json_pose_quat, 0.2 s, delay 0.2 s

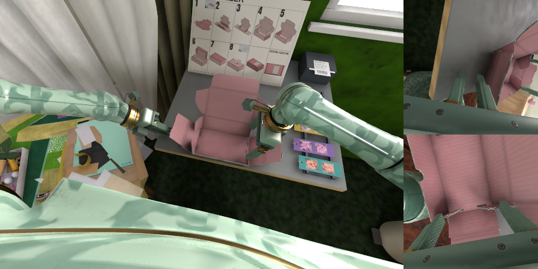R 415 -80 868, 1 25 -97, 100 2 1, 100. L 399 207 839, 21 -65 -73, 2 -75 66, 20. Base. Camera 123 16 1374, 48 11 -87, 23 -97 0
{"right": {"position": [0.415, -0.080, 0.868], "rotation": [0.086, -0.694, -0.709, -0.092], "gripper": 0.100}, "left": {"position": [0.399, 0.207, 0.839], "rotation": [0.352, 0.930, 0.045, 0.096], "gripper": 0.020}, "base": [0.000, 0.000, 0.000]}

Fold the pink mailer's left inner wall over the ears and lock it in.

{"right": {"position": [0.414, -0.078, 0.858], "rotation": [0.086, -0.695, -0.708, -0.091], "gripper": 0.066}, "left": {"position": [0.401, 0.172, 0.862], "gripper": 0.040}}
